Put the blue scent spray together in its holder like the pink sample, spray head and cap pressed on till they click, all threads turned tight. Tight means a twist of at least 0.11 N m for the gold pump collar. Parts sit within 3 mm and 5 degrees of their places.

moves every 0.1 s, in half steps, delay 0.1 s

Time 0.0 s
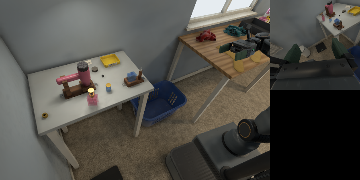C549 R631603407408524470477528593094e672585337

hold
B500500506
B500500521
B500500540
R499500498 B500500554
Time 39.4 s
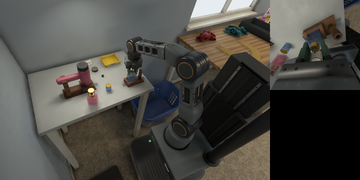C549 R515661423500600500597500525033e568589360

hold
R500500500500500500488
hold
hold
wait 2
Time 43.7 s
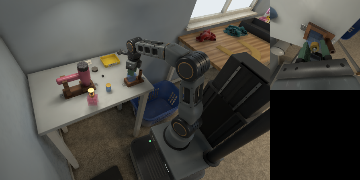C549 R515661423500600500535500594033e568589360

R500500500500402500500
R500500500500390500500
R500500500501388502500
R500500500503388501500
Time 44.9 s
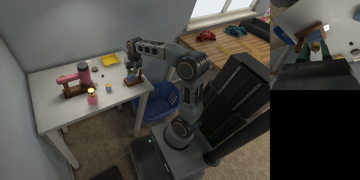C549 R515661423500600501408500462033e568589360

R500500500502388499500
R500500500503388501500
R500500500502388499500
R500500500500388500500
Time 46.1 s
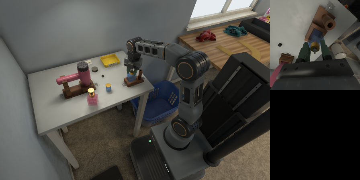C549 R515661423500600500597500475033e568589360

R500500500500436500500
R500500500500464500500
R500500500500488500500
hold
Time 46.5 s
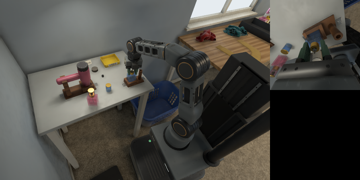C549 R515662423500600500597500524033e568589360

hold
R500500500500500500488
hold
hold
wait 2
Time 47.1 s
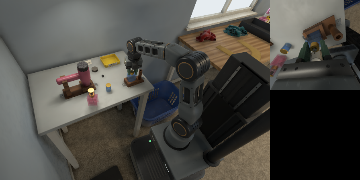C549 R515661423500600500597500525028e568589360

hold
R500500500500504500500
R500500500500524500500
R500500500500548500500
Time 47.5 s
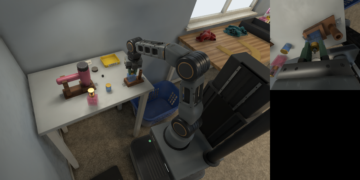C549 R515661423500600500598500521024e568589360

R500500500500576500500
R500500500498600501500
R500500500498610501500
R500500500498612501500
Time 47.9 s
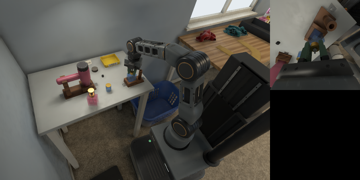C549 R515662423500600500592500461024e568589360

R500500500497612499500
R500500500498612501500
R500500500500612500500
R500500500500612500500
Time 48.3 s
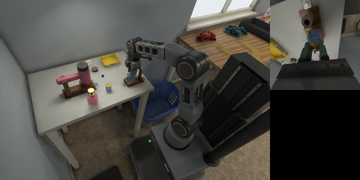C549 R515662423500600500534500406024e568589360

R498500501498612501500
R498500501498614501500
R500500500498612501500
R500500500498612501500
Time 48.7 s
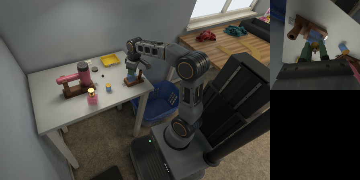C549 R515662423500600500454500411024e568589360

R500500500498614501500
R500500500498612501500
R499500498498610501500
R497500499498612501500
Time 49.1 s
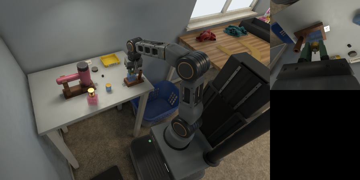C549 R515662423500600500403500474024e568589360

R497500499498612501500
R500500500498612501500
R500500500498612501500
R500500500500612500500
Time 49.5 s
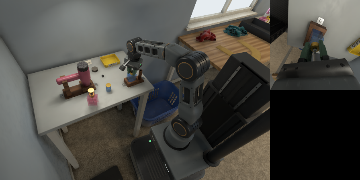C549 R515662423500600500416500554024e568589360

R500500500500612500500
R500500500498614501500
R500500500498612501500
R500500500500608500500
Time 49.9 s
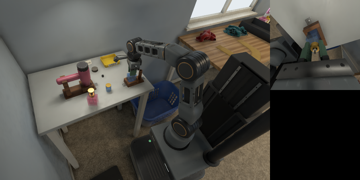C549 R515662423500600500483500599024e568589360

R500500500500590500500
R500500500500566500510
R500500500500536500509
hold
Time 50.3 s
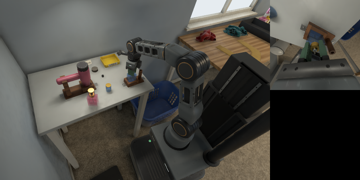C549 R515662423500600500541500591024e568589360

hold
hold
hold
R500500500500496500500
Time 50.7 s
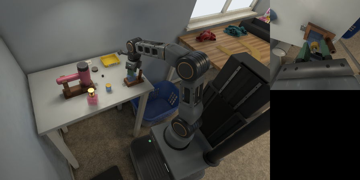C549 R515662423500600500542500591033e568589360

R500500500500478500500
R500500500500456500500
R500500500500428500500
R500500500500406500500
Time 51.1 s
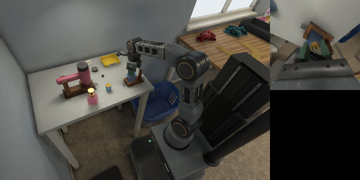C549 R515662423500600500520500598033e568589360

R500500500500398500500
R500500500501394502500
R500498500503394501500
R500498500502396499500
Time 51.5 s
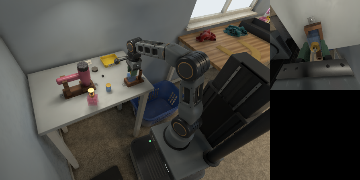C549 R515662423499600500447500585033e568589360

R500500500502394499500
R500502500500394500500
R500500500500394500500
R500500500500396500500
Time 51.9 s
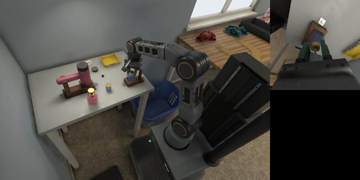C549 R515662423500600500403500523033e568589360

R500500500502394499500
R500500500503394501500
R500500500501394502500
R500500500500394500500
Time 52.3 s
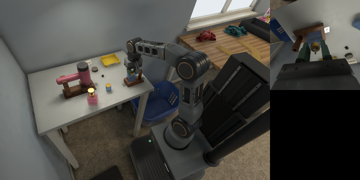C549 R515662423500600500414500448033e568589360

R500500500502396499500
R500500500502396499500
R500498500502394499500
R500500500500398500500
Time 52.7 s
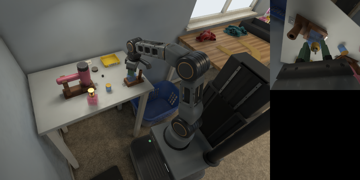C549 R515662423500600500475500403033e568589360

R500500500500416500500
R500500500501438502500
R500500500501466502500
R500500500
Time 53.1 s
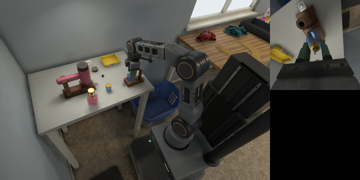C549 R515662423499600500530500405033e568589360

hold
R500500500502500499487
hold
hold
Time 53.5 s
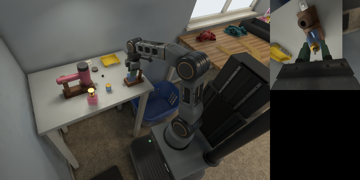C549 R515662423500600501532501405033e568589360

hold
hold
hold
hold
R500500500497502499495
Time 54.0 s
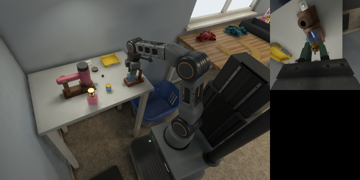C549 R515662423500600501532501405025e568589360

hold
R500500500500500500500
hold
hold
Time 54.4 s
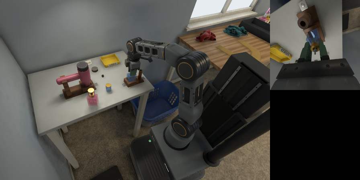C549 R515662423500600500532500405025e568589360

R500500500500522500500
R500500500500546500500
R500500500498574501500
R500500500497594499500
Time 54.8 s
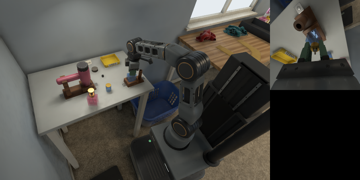C549 R515662423500600500509500400025e568589360

R500500500497602499500
R500500500500604500500
R500500500500606500500
R500500500498606501500
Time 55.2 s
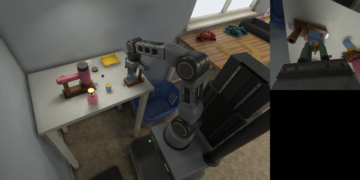C549 R515662423500600501438500421025e568589360

R500500500498606501500
R500500500498604501500
R497500499498604501500
R498500501498606501500
